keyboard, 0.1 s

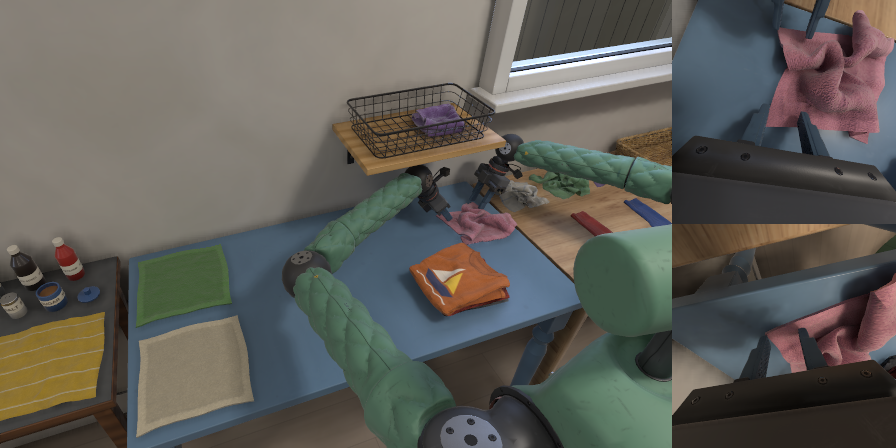R 477 907 1211, -35 93 -14, 37 0 -93, 40. L 350 906 1148, 54 81 23, 38 0 -92, 40. Base. Camera 1714, -1 64 77, 100 1 0

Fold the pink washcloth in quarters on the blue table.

R> a1 f3 s1 L> d2 f2 w1
